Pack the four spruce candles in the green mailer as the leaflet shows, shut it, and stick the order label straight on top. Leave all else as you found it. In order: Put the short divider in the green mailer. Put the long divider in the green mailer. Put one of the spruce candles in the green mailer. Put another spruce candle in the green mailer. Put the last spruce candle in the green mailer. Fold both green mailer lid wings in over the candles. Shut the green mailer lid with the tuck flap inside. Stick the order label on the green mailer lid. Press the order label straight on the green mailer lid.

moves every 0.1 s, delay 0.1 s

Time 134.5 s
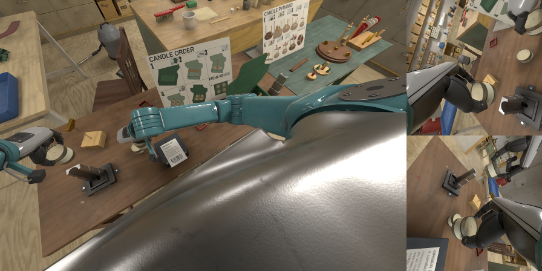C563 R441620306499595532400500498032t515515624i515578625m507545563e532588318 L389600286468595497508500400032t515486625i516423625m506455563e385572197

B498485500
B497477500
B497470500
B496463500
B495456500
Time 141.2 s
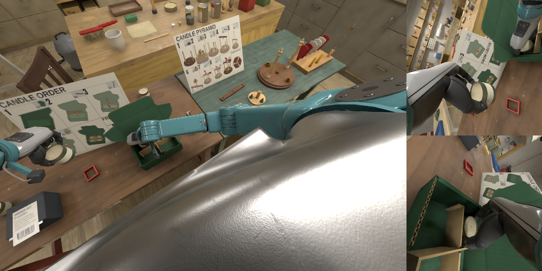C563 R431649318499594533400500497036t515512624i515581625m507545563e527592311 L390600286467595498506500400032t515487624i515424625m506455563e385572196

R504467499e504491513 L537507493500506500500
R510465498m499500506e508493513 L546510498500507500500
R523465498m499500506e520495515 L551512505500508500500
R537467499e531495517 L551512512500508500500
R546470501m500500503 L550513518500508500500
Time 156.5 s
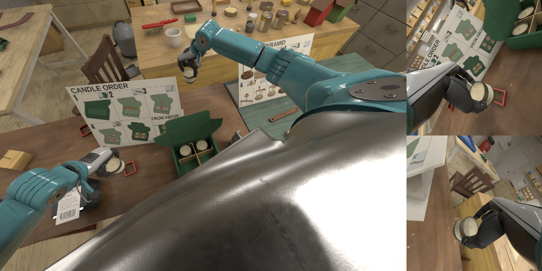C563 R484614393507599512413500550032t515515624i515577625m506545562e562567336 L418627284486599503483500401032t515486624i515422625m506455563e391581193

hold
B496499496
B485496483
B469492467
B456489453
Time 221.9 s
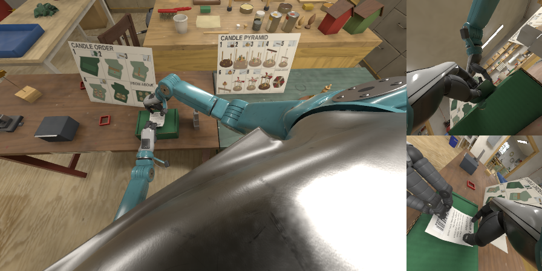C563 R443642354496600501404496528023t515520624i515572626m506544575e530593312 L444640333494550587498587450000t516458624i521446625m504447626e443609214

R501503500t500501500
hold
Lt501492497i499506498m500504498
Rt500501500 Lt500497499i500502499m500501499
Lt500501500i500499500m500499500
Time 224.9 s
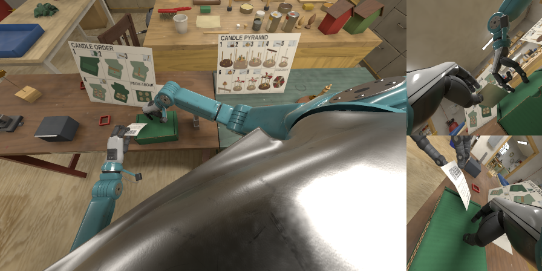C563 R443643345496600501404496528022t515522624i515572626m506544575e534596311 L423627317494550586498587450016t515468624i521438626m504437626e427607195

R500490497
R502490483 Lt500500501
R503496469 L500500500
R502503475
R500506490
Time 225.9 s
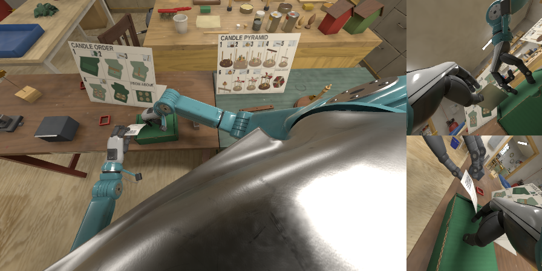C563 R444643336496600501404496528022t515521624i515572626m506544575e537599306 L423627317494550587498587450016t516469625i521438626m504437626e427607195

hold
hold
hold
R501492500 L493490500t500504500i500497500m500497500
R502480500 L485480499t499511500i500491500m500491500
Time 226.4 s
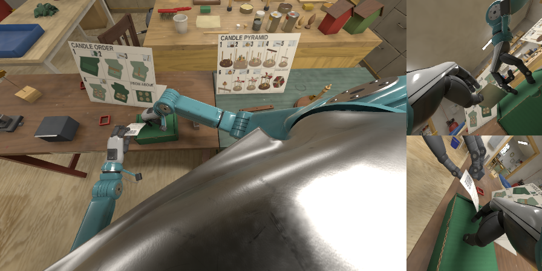C563 R444642335497600501404497528022t515521624i515572626m506544575e537599306 L422626317494550586498587450017t515469624i521438626m504437626e426606194

R507469501 L478470498t499518500i500486500m500486500
R515466501 L476465498t500524499i500483500m500483500
R528467502 L478468498t500523498i500485500m500486500
R538470502 L484477499t501518498
R544472502m500500499 L492488500
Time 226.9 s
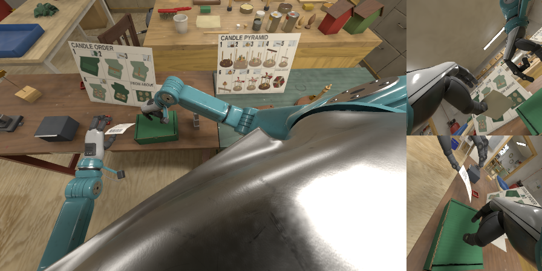C563 R453627336496600502404496528022t515522624i515572626m506544575e547597310 L412612316494550586498586450063t515496623i521418626m504418626e417602192

R545472502 L497496500t501504499
R543473502 Lt500499500
R540475502 Lt500495501
R532481501 Lt500493501
R523486501 Lt500493501
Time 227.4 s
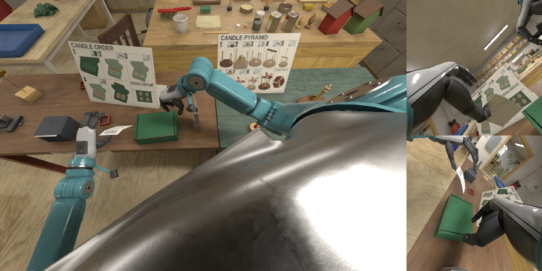C563 R475613337496600502404496528022t515521624i515572626m506544574e565594313 L410610316494550586498587450068t516499623i521416626m504416626e416602192

R512493501 Lt500494501
R504497501 L500500500t499495500
Lt499496500
Lt499497500
hold
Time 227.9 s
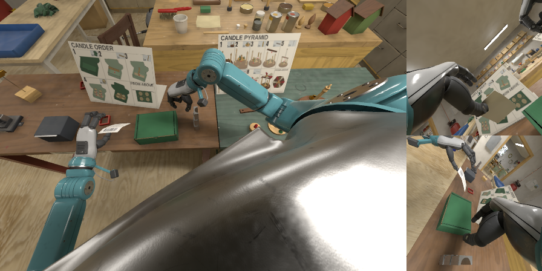C563 R479610337496600501404496528022t515521624i515572626m506544574e568592314 L410610316494550586498587450060t515491624i521416626m504416626e416602192

hold
hold
Lt500500501
hold
hold
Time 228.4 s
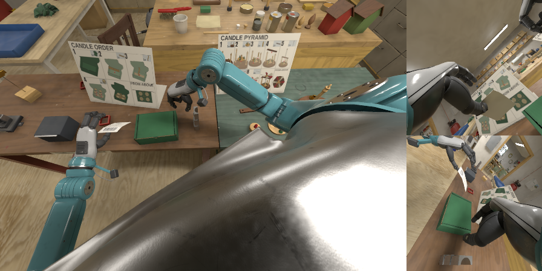C563 R479610337496600501404496528022t515521624i515572626m506544574e568592314 L410610316494550586498587450059t515490624i521416626m504416626e416602192

hold
Lt500501500
hold
hold
hold
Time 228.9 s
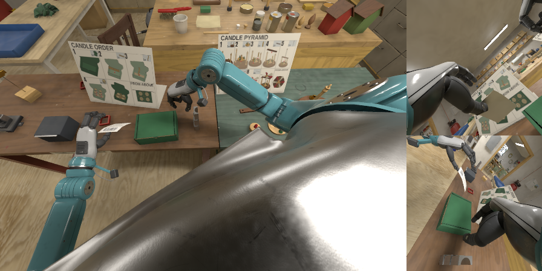C563 R479610337496600501404496528022t515521624i515572626m506544574e567592314 L410610316494550586498587450060t515490625i521416626m504416626e416602192

hold
Lt501501500
hold
Le496498500
Le493496500
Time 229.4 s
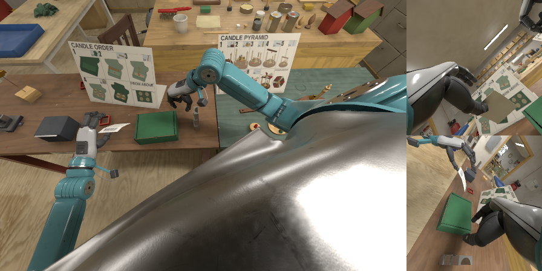C563 R479610337496600501404496528022t515521624i515572626m506544574e567593314 L410610316494550586498587450060t515491625i521416626m504416626e416601192

Le491495500
Le490494500
Le489494500
Le487492501
Le485490501
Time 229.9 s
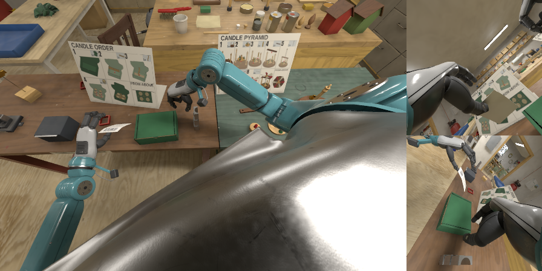C563 R479610337496600501404496528022t515521624i515572626m506544574e567592314 L410610316494550586498587450060t516491625i521416626m504416626e410598192

Lt499500500e482488502
L500500500e479486504
Lm500502500e478484506
R499501502 L505501503i500506500m500508500e489492507
R499503504500499500500 L513503507500499500500i500511500m500512500e505504508
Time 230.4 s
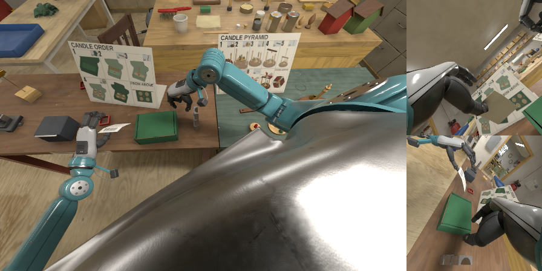C563 R479610337497600501404496528022t515521624i515572626m506544574e567592314 L410610316493550586498587450060t515491625i521416626m504417626e402592194

R498505506 L519505510500499501500m500513500
R498506507 L521505511500498501500i500512500m500513500
R497508508500499500500 L521505511500498501500i500512500m500506500
R496509510 L521505511i500507500m500506500
R496509511500498500500 L521505511500499501500t500499500i500502499m500501499
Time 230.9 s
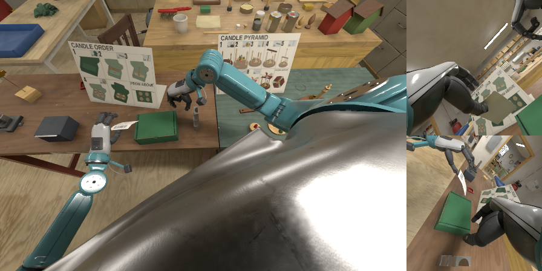C563 R478613341497600501404497526022t515521624i515572626m506544574e566592315 L420612322490550586499587450043t515491625i521433626m504433626e411599199

R496510512 L521505511500498501500t501495500i499502499m500502499
R496510513500499500500 L521505511500498501500t501490499i499505498m500503498
R496510513500499500500 L521505511500498501500t501487499i499507498m500504499
R496509512 L521505511
R496509510500499501500 L521505511500499501500t500489499i500508499m500507500e516506512
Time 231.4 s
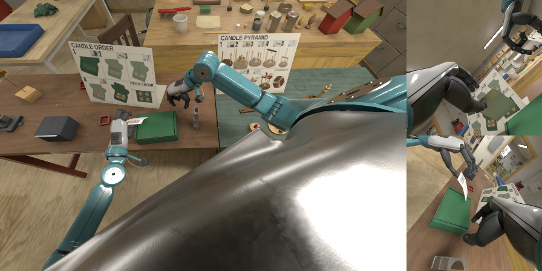C563 R476619347497600500403497524022t515521624i515572626m506544574e564592316 L431615328487549586499587450027t516481624i520439624m504438624e421604205

R497507508 L521505511500498501500t500492498i500507499m500507499e515505513
R497506507501499500500 L521505511t500492498i500507499m500507499
R498504506 L520505510499499500500t500494499i500506499m500506499
R499504505500499500500 L517503509499499501500t500495500i500505500m500505500e511502511
L511503505i500504500e504500508
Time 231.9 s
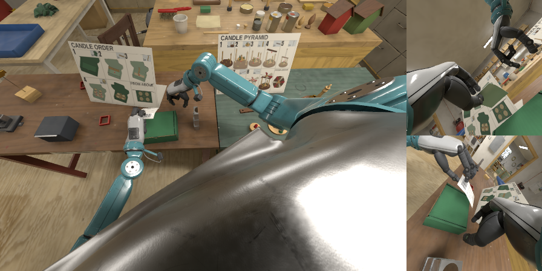C563 R474622351497600501403496522022t515521624i515572626m506544574e562592317 L442618333484550585499586450006t516469622i520449622m504447623e429607211

L504501502t499501502i501487503m500490502
R499500500 Lt499502503i501488503m500488502
Lt499503503i501488502m500490501
R500500500 Li500495500m500495500
hold
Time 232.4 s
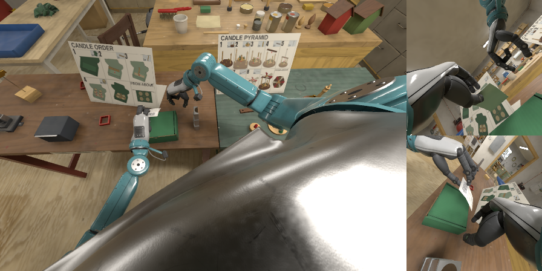C563 R474622352496600501402496522022t515521624i515572626m506544574e562592317 L444618334484550585499586449017t515470625i521439625m504438625e429606212

L500500500
Lt500500499
hold
Lt500499499
hold
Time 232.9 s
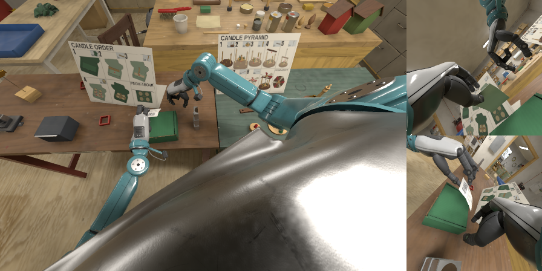C563 R474622352496600501402496522022t515521624i515572626m506544574e562592317 L444618334484550585499586449019t515470625i521437625m504436625e429606212

hold
hold
R497502500 L500509501501499499500
R494503500 L500517501501499498500
R490505500 L500518501500499498500
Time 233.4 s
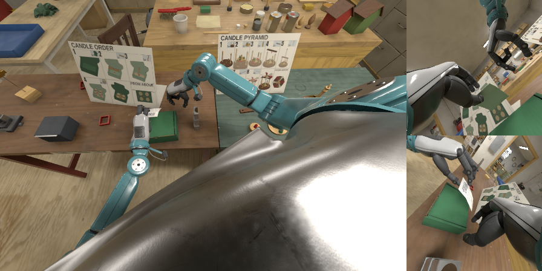C563 R473623352496600501402496522022t515521624i515572626m506544574e561592317 L444621334483549585500587450018t515470625i521437625m504436625e429606213

R488506500 L499515500
R487507500 L500513497500500499500
R486507500 L501513493t500499499
R484508499 L502515491
R485508500 L501516490
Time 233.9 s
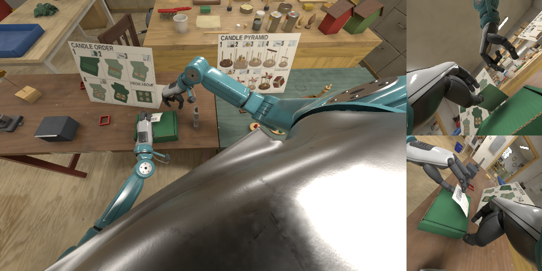C563 R466627351497600500402496522022t515521624i515572626m506544574e554593316 L444629332484550585502587450017t515469624i521437625m504436625e428606213

R487507500 L501518492
R490506500 L501518493
R492504500 L501517495
R494503500 L500516497t500501500
L500510499t500501501
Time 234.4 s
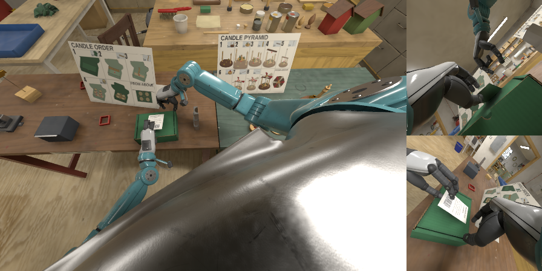C563 R461629352496600501402496522022t515521624i515572626m506544574e549593316 L444637329484549585502587450017t515469624i521437625m504436625e429606214

hold
hold
R500500500
R498500500
R489502499
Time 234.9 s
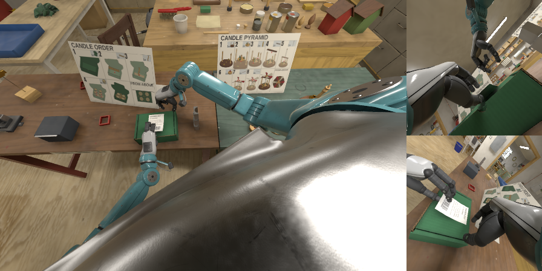C563 R460630352496600501402496522022t515521624i515572626m506544574e549593316 L444639329484550585502587450018t515470625i521437625m504436625e429606214

R479504498
R469507498
R464508498
R469512497
R478516498
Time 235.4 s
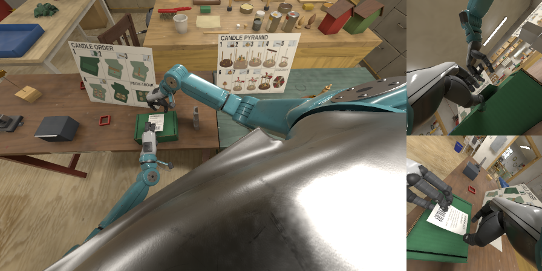C563 R447633350497600500402497522022t515521624i515572626m506544574e535592315 L444639329484550585502587450018t515470625i521437625m504436625e429606214

R487519499
R494519499 Lt501500500
R498516500
R499513500
hold
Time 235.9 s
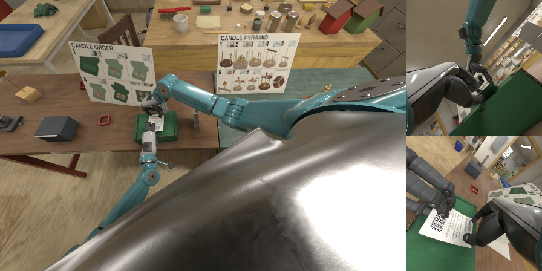C563 R442642350497600501402496522022t515521624i515572626m506544574e530592313 L444639329484550585502587450018t516470625i521437625m504436625e429606214

R501503499500500499500
R501497500
R501491497
R503490484
R504496471 Lt499499499
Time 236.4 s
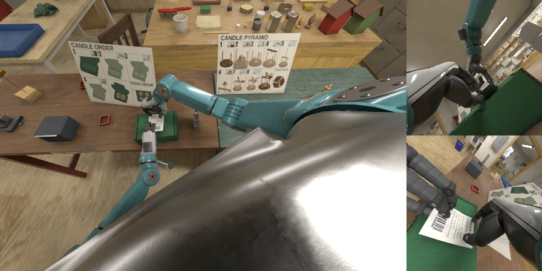C563 R442640349497600501402497522022t515521624i515572626m506544574e532593313 L444639329484550585502587450018t516470625i521437625m504436625e429606214

R503502476e512507495
R501506490e507500502
R500510500e503499502
R500512501
hold
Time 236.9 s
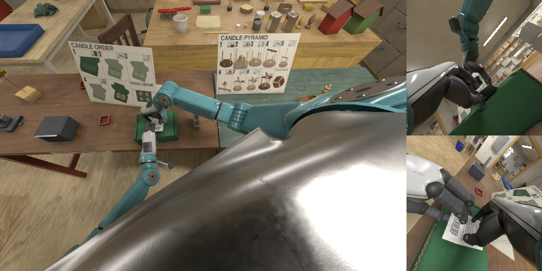C563 R443642341497600501403497522022t515521624i516572626m506544574e535595312 L444639329484550585502587450018t515469624i521437625m504436625e429606214

R501506499 Lt500500501
hold
Ri500500499
Ri499500499
hold
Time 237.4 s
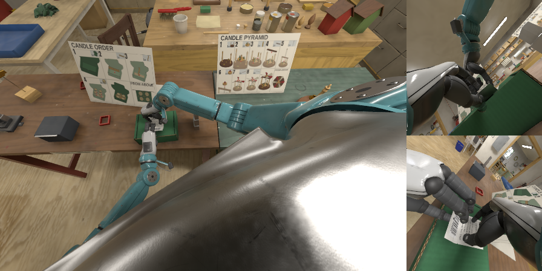C563 R443643342497600501402497522022t515521624i516572625m506544574e535595312 L444639329484550585502587450018t514470625i521437625m504436625e429606214

hold
Rt500503500i500498500 L500500499
Rt501507499i501494499m500500498 L500500497t501500499
Rt501511498i502490498m500500497 L500500495
Rm500500497 L501499494t501498499
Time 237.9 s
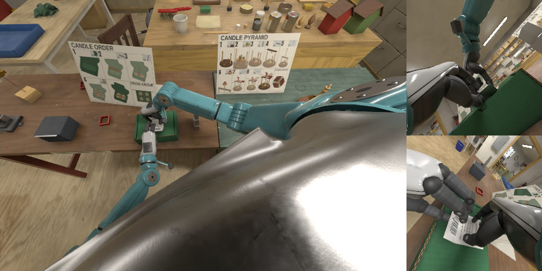C563 R443643342497600500402497522019t515522624i515569624m506544573e534595312 L444639328484550585502587450020t515472625i521437625m504436625e429606213

Rt500506499i500497500m500500497 L501498494
Rt499500500i499502501m500500497 L501499495
Rt499496501i499505501m500500497 Lt501497499
Rt499495502i499506502m500500497 Lt501496499
Ri499507502m500500499
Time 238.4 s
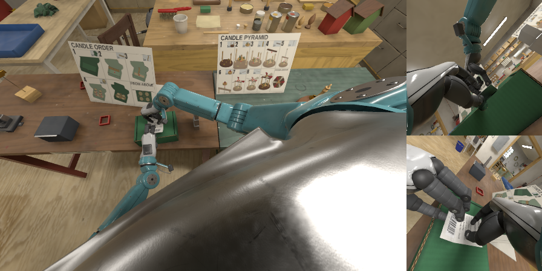C563 R443643341497600501402497522010t516529623i516564623m507544568e535595312 L445639326484550585502587450019t515471624i521437625m504436625e429606212

Rt499494501m500500501
Rt499494501i500505501m500500503 L500499499499500500500
L500500500495499499500e500500496
Rm500500503 L500501501491499499500t500497499
Rt499495501 L500500502488499498500t500498500
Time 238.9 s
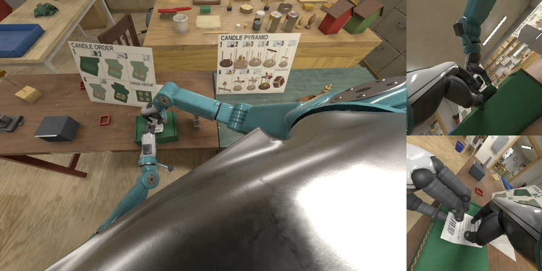C563 R442643342496600501402496522014t516527623i516568625m507543570e535595312 L444639326484554583503584446017t516469624i521437625m504436625e429607210

Rm500500502 L500499503488499498500
L500499502488499498500
Ri499503500 L499499502489499499500e506502498
L499499503489500499500t500502500
Rm500500501 L499500503489500499500
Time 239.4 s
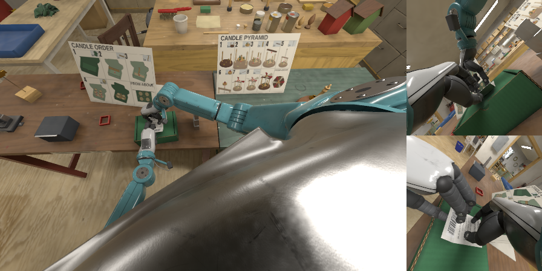C563 R442643342496600501402496522014t516527623i516569625m507543572e535595312 L444639327484570570506571430016t516467624i521437625m504436625e433608208

L500501501492500499500t499502500
hold
hold
hold
L500500500
